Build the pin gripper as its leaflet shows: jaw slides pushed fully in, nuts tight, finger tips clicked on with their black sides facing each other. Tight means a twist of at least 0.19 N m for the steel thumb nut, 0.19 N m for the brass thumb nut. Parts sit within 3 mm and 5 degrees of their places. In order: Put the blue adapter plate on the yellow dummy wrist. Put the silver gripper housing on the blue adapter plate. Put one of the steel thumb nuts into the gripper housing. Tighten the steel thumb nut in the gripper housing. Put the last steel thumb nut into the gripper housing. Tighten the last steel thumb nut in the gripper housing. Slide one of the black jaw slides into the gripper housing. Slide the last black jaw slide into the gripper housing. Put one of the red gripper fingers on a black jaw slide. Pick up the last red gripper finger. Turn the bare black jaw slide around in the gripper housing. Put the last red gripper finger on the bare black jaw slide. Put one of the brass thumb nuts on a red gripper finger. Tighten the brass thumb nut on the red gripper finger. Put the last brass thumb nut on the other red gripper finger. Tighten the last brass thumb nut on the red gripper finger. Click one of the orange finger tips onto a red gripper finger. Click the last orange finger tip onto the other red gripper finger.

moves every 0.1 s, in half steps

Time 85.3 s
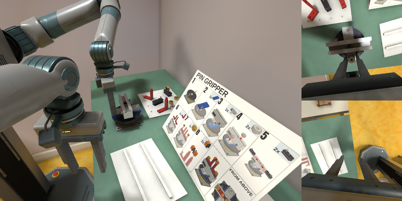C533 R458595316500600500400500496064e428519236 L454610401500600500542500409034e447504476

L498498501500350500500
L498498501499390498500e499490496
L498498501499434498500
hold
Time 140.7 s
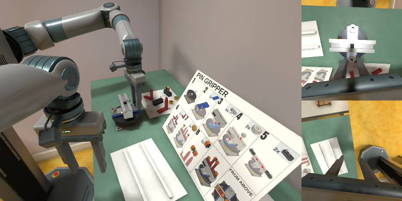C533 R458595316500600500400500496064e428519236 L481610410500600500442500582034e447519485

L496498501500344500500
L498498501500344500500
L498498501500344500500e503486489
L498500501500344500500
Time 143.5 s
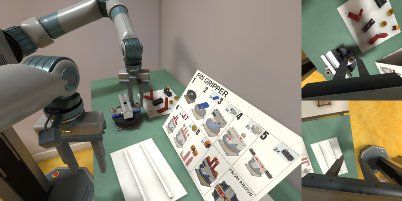C533 R458595316500600500400500496064e428520236 L481610410500600501600500494034e447505478

hold
hold
hold
hold
L498498501499508498500
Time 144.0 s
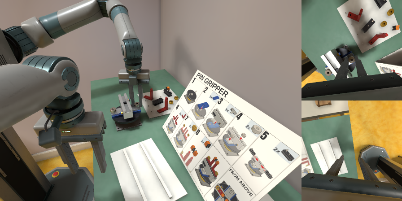C533 R458595316500600500400500496064e428520236 L481610410500600501600500494025e447505478

L498498501499548498500
L498498501498592501500e502514506
L498498501498628501500
L498498501498646501500
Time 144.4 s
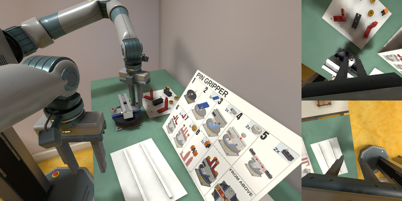C533 R458595316500600500400500496064e428520236 L481610410500600500586500450025e447507479

L498498501500652500500e502524512
L498498501500654500500
L498498501500656500500e502522508
L498498501500656500500
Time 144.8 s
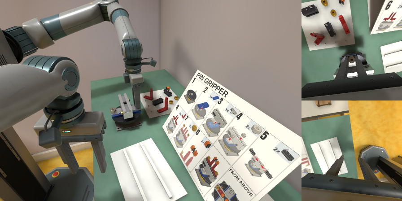C533 R458595316500600500400500496064e428520236 L481610410500600500522500402025e447510481

L498498501498656501500e502522508
L498498501498656501500
L498498501500656500500e502518506
L498498501500656500500
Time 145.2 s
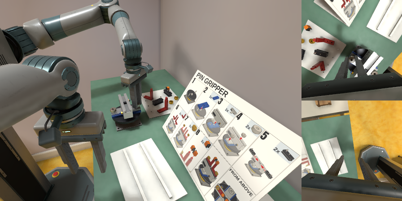C533 R458595316500600500400500496064e428519236 L481610410500600500442500418025e447513483

L498498501500656500500e502520506
L498498501500656500500
L498498501500656500500e503514501
L498498501500656500500
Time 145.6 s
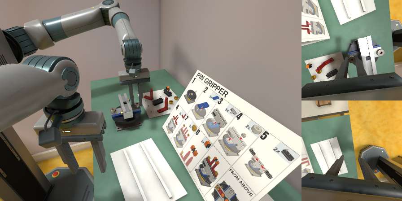C533 R458595316500600500400500496064e428520236 L481610410500600500401500488025e447516484

L498498501500656500500
L498498501500656500500e503516501
L498498501500656500500
L498498501500656500500
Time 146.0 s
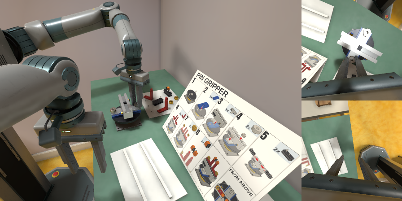C533 R458595316500600500400500496064e428520236 L481610410500600500424500565025e447518484

L498498501500658500500e504514499
L498498501500658500500
L498498501500656500500
L498498501500656500500e503510497
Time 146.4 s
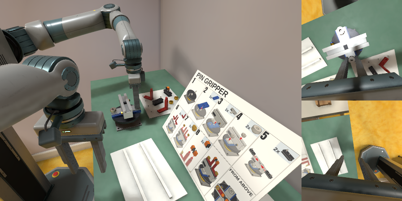C533 R458595316500600500400500496064e428519236 L481610410500600500498500600025e447520485

L498498501500656500500
L498498501500648500500
L498498501500610500500
L498498501500566500500
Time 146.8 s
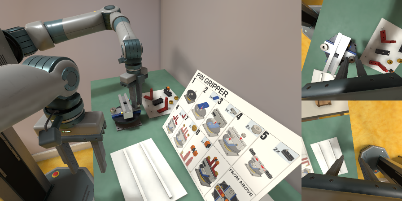C533 R458595316500600500400500496064e428520236 L481610410500600500564500577025e447522485

hold
hold
hold
hold
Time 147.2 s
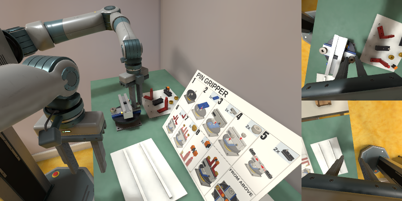C533 R458595316500600500400500496064e428520236 L481610410500600500570500571025e447522486

L498498501500500500510
L498498501500500500509
L496498501500492500500
L496500501500454500500e501496497
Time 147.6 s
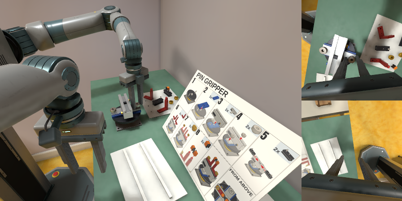C533 R458595316500600500400500496064e428520236 L481610410500600500569500573034e447522485

L496500501500408500500
L498498501500372500500e502488493
L498498501500354500500
L498498501500348500500
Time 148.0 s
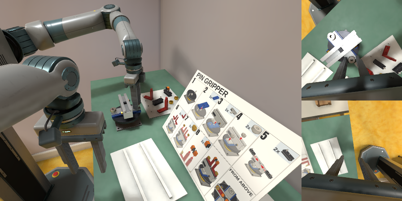C533 R458595316500600500400500496064e428520236 L481610410500600500511500599034e447521485

L498498501500346500500e502490493
L498498501500344500500
L498498501500344500500e501484491
L498498501500344500500
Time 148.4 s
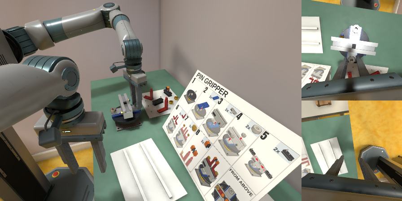C533 R458595316500600500400500496064e428519236 L481610410500600499434500575034e447519485

L498498501502344499500
L498498501502344499500e503488491
L498498501500344500500
L498498501500344500500e501484491
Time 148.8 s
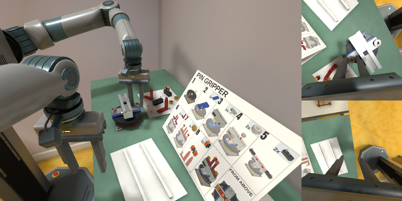C533 R458595316500600500400500496064e428519236 L481610410500600500400500502034e447517484

L498498501500344500500
L498498501500344500500
L498498501500344500500e501486491
L498498501500344500500
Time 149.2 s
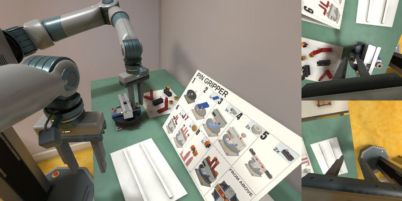C533 R458595316500600500400500496064e428520236 L481610410500600500431500427034e447515483

L498498501500344500500
L498498501500344500500e501486491
L498498501500344500500
L498498501500344500500e501480489
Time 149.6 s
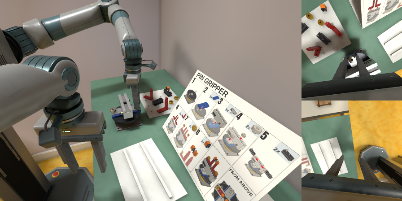C533 R458595316500600500400500496064e428520236 L481610410500600500508500400034e447512482

L498498501500344500500
L496498501500344500500e500478487
L498498501500344500500
L498498501499344498500
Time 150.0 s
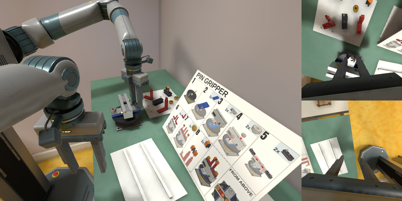C533 R458595316500600500400500496064e428520236 L481610410500600500579500439034e447509480

L498498501500350500500e500480487
L498498501500390500500
L498498501500434500500
hold
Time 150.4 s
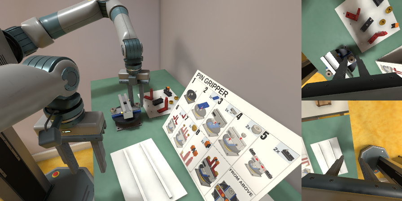C533 R458595316500600500400500496064e428520236 L481610410500600500600500491034e447506479

hold
hold
hold
L498498501500500500466
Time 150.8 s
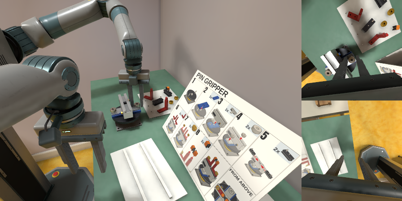C533 R458595316500600500400500496064e428520236 L481610410500600500600500494034e447506479

hold
hold
hold
L498498501500508500500
L498498501500546500500
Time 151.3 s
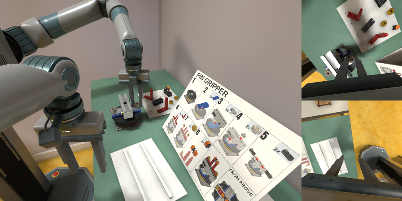C533 R458595316500600500400500496064e428520236 L481610410500600500600500492026e447506479

L498498501500590500500
L498498501500626500500e503522510
L498498501500644500500
L498498501500652500500e502520508
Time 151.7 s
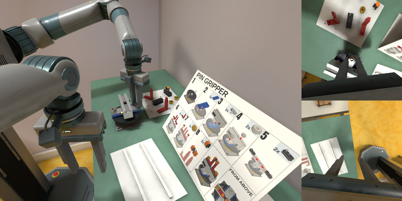C533 R458595316500600500400500496064e428519236 L481610410500600500575500434026e447509480

L498498501500654500500
L498498501500654500500e502522508
L496498501500654500500
L496498501500654500500e502518506
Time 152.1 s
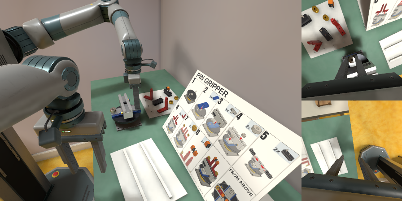C533 R458595316500600500400500496064e428520236 L481610410500600500503500400026e447512482

L496498501500654500500
L496498501500654500500
L496498501500654500500e503520503
L496498501500654500500
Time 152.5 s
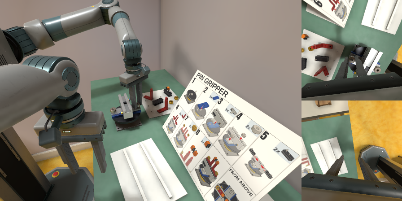C533 R458595316500600500400500496064e428520236 L481611410500600500429500430026e447515483

L496498501500654500500e503514501
L496498501500654500500
L496498501500654500500
L496498501500656500500e503516501
